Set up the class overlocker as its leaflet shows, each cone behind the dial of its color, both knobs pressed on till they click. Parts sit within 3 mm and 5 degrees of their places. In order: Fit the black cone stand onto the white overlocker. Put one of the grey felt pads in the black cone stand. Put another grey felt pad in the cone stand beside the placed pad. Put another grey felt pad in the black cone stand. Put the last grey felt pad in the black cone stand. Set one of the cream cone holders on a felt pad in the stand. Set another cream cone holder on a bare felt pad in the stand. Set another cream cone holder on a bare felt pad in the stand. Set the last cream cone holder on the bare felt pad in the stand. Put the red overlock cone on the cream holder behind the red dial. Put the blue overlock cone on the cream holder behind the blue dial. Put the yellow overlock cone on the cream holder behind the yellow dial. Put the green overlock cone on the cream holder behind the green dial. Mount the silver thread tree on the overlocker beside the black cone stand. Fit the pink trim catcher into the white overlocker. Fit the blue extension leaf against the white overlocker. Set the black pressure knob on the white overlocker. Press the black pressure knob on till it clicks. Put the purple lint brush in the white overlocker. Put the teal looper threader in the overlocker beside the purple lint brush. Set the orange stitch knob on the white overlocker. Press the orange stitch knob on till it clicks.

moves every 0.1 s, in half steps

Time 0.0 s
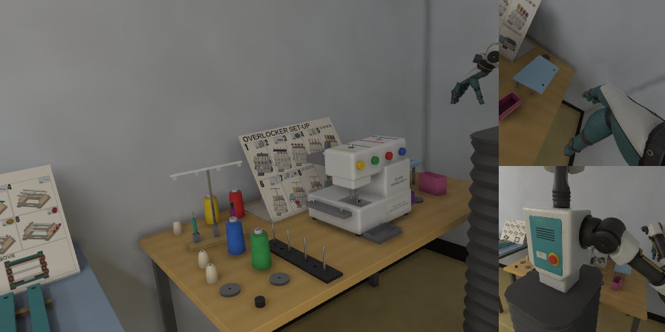C514 R719555637500600500453500588096t515488623i521606624m504606625r487607622l472604602e775554569

R497496497
Rm500498500
Ri498500500m500481499r500489501l500498501
Ri496500500m500456485r500458494l502476507
Ri495500500m502444462r502436467l506446496
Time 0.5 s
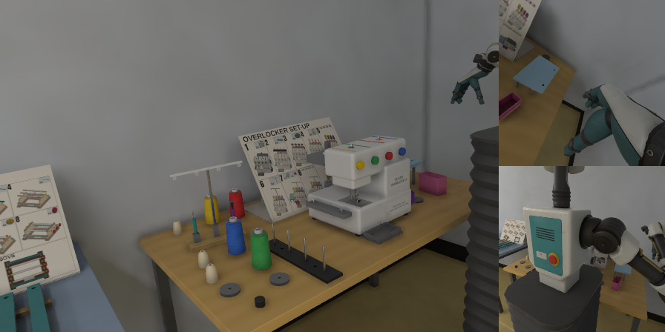C514 R719555637500600500453500588087t515488623i518605624m504575619r487580621l473591608e775554569

Ri496500500m502457456r503447447l507438468
Rm502480467r502474452l504460454
Rl502486464
Rm500498493l501500485
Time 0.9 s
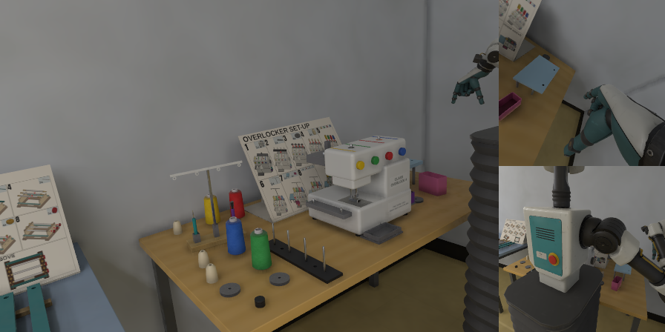C514 R719555637500600500453500588072t515488623i515605624m506544579r490539568l478539565e775554569

Rm500500495r500501497l501500497
Rl501500498 B500502501
B500508505
Rl500500498 B499516511
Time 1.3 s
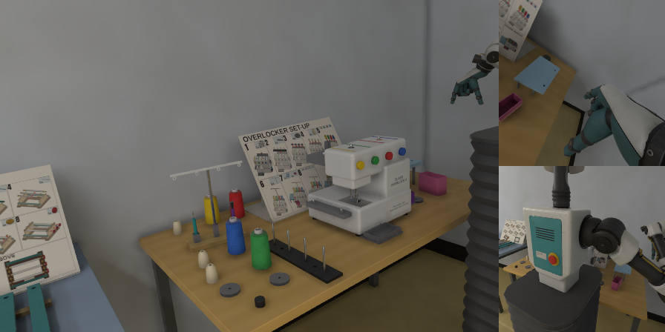C514 R717556637500600500452500588072t515488623i515605624m506544574r490540566l479538562e773554569

Rl500500498 B498524516
R490494496 B497531521
Rl500500498 B497539526
B496546531
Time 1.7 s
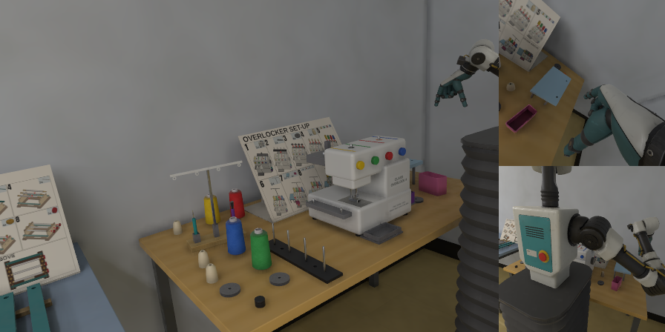C514 R695555630500600500446500584072t515488623i515605624m506544574r490540566l478539560e758555566

B496552535
B495558539
B494562541
B494565544
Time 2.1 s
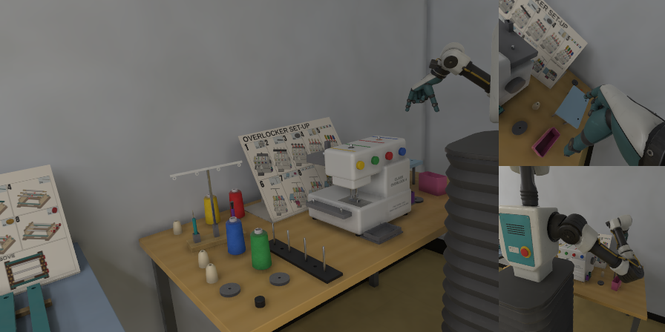C514 R659555615500600500437500578072t515488623i515605624m506544574r490540566l478539560e730555560

B493568546
B493572548
B493572548
B493573549
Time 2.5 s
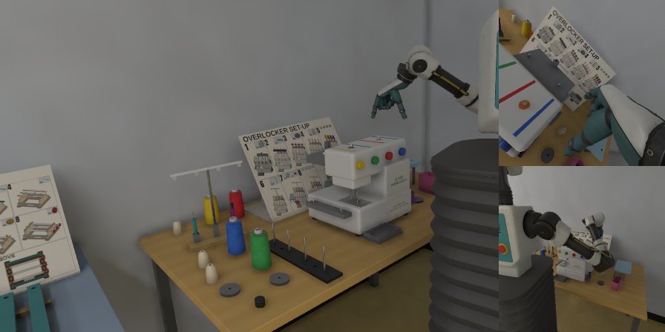C514 R618555592500600500427500568072t515488623i515605624m506544574r490540566l478539560e697554547

B492573549
B493570547
B493568546
B494565545
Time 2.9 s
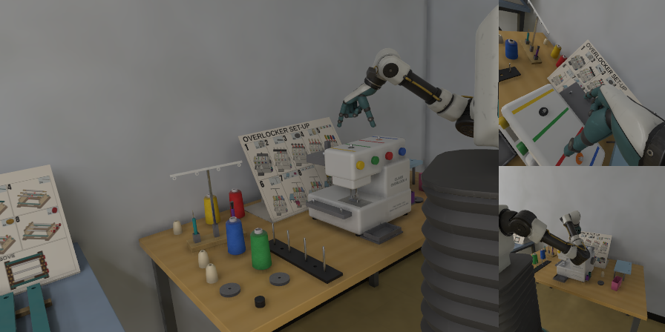C514 R581555564500600500418500558072t515488623i515605624m506544574r490540566l478539560e666554531

B494560541
B495556538
B495550533
B496544529
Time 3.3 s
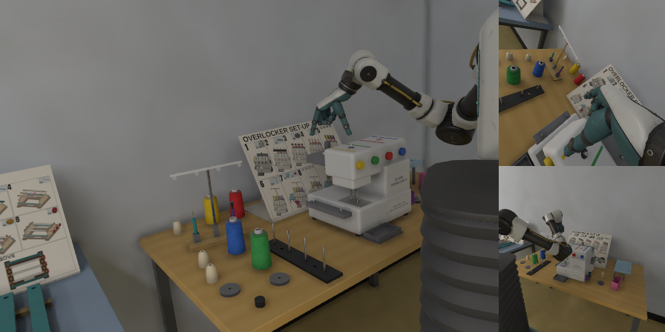C514 R555555539500600500413500549072t515488623i515605624m506544574r490540566l478539560e643554514

B497538525
B498529520
B499522515
B499514509
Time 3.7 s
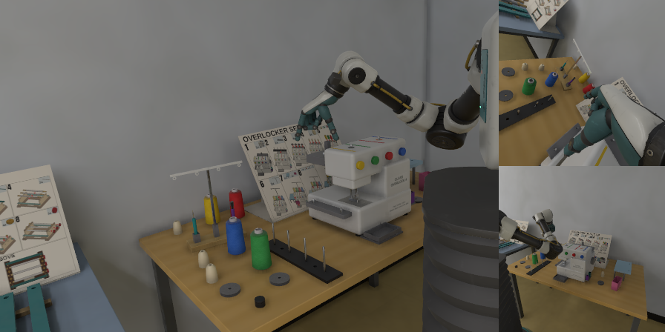C514 R544555526500600500410500544072t515488623i515605624m506544574r490540566l478539560e631554504

hold
hold
hold
hold
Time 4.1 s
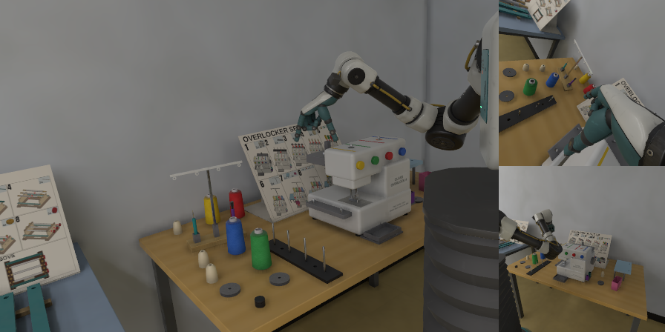C514 R544556526500600500410500544072t515488623i515605624m506544574r490540566l478539560e630554503

hold
hold
R498502496
R500518500e510510507
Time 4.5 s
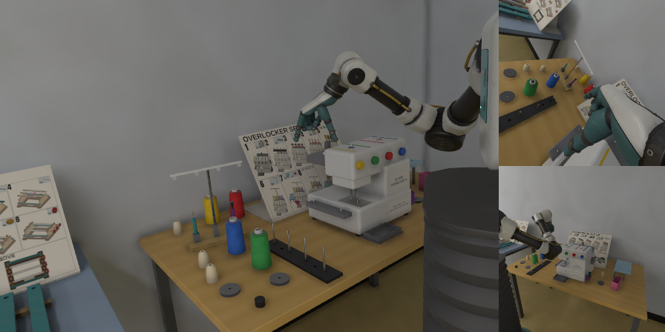C514 R543556525500600500410500544072t515488623i515605624m506544574r490540566l478539560e629554502

R500536500e510526510
R499548499e510538512
R499540499500500500500e513530515
R499526499e514518514
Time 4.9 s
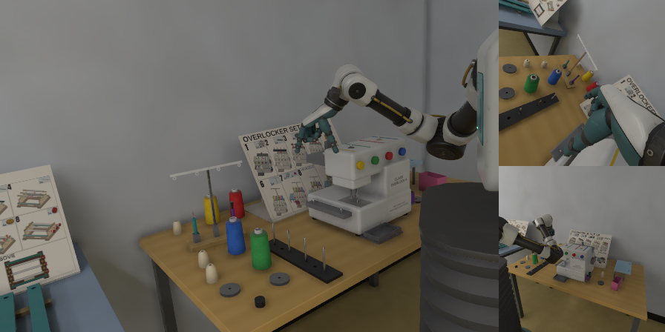C514 R543565525501600500410501544072t515488623i515605624m506544574r490540566l478539560e631561504

hold
hold
hold
hold
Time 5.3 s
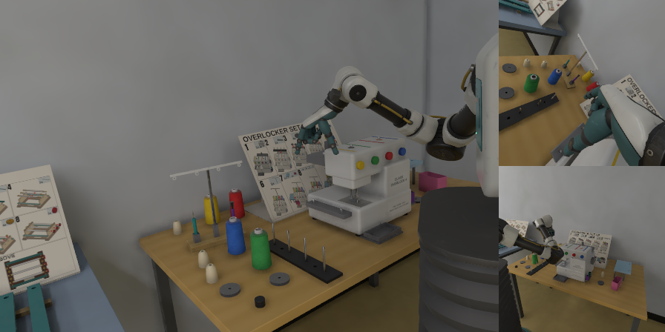C514 R543565525500600500410500544072t515488623i515605624m506544574r490540566l478539560e631562505

hold
hold
R496506493497504503500t500502501i500495502
R491516489493508510500t500507502i500490503m500500498r500500498l501501499
R481536479488512516500t500502500i500496501m501500500r501500500l501500500
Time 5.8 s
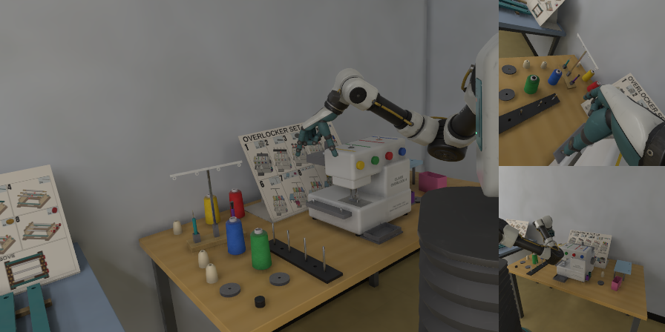C514 R542567524498600498411499546068t515490624i515601625m506544574r490540565l478539559e633562504

R474556472482516519500t500502501i500501500m500500501r500500501
R464574466478518520500m500500501l500500501
R462580464476520522500
R462582461476520522500
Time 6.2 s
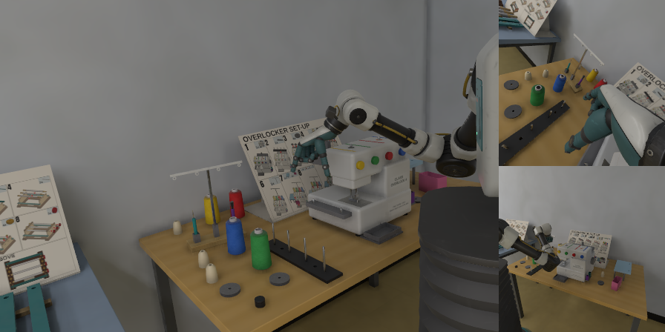C514 R536580518483598485418495556066t515492624i515602625m506544574r490540566l479539560e633574495

R465580464476522522500
R468578464476522522500
R471576467476520522500
R472574468475520523500
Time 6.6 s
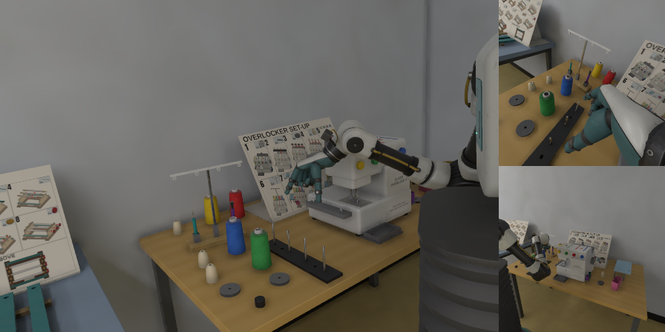C514 R529596511467590473427493569066t515492624i515602625m506544574r490540566l479539560e632587479

R475570471475520523500
R480566472475520520500
R482558475476520519500
R485546481478518518500
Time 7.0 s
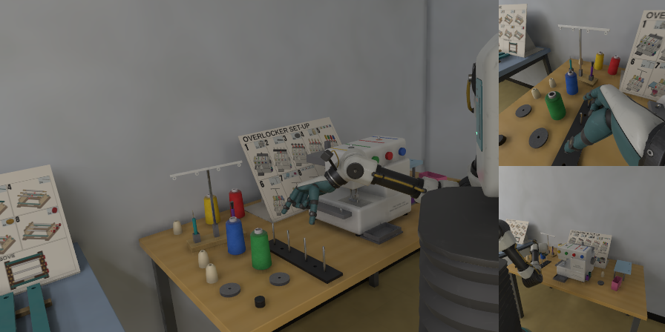C514 R524609506450579464438496578066t515492624i515602625m506544574r490540566l479539560e632593466

R491534486482514516500
R496518493488510510500
R498508496492506506500
hold
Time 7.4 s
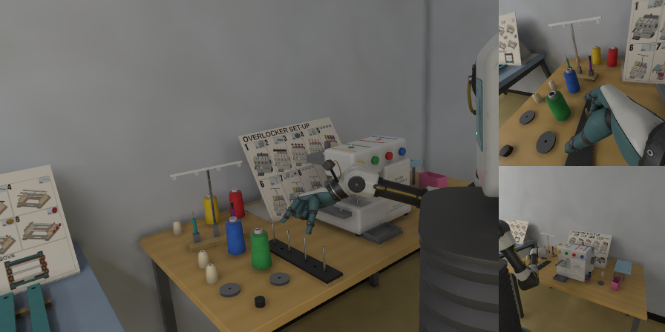C514 R522614504441571461444500583066t515492624i515602625m506544574r490540566l479539560e633595462

hold
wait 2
R500496497
R500494497
hold
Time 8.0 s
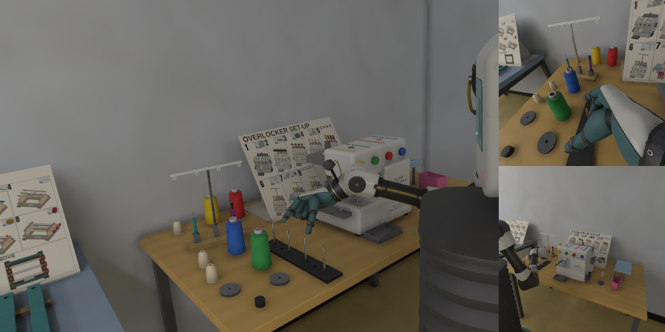C514 R522614504441571461445500583066t515492624i515602625m506544574r490540566l479539560e633595462

hold
R500496497
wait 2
R500518500
R500538500t500505500i500494500
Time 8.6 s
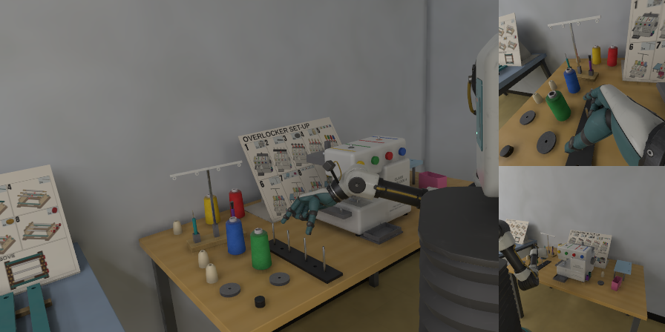C514 R522616504441571461445500583066t515492624i515602625m506544574r490540566l479539560e633595462

R500556500
R499554499t500505500i500494500
R500542497t500504500i500497500
R500524497t500505501i500494501r500500499l500500499
